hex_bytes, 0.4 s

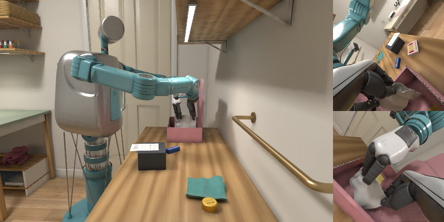R 149 243 1088, 19 98 2, 6 -3 100, 1, tips 15 33 125, 21 48 125, 4 51 126. L 68 242 1093, 19 98 -4, 6 3 100, 0, tips 14 -34 125, 22 -48 125, 4 -51 126. Base. Camera 378, 0 19 98, 100 0 0

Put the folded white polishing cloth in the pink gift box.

83D9159297FC7F57F3FFF80080080080080080080080080083C92A918800800800FFF800800800800800800800800800800800800
